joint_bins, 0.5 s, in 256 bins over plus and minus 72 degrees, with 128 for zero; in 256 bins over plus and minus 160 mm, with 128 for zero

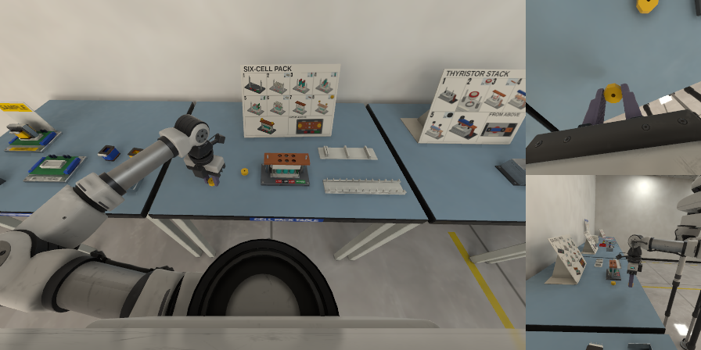R joints -87 91 90 122 89 90 -18, 609 179 888, 0 1 -100, -30 -95 -1, 27. Torso joints 625. Base. Head 0 53. Camera 244 0 1408, 60 0 -80, 0 -100 0

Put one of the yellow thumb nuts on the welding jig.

156 137 121 123 117 131 50 0 128 128 128 128 128 128
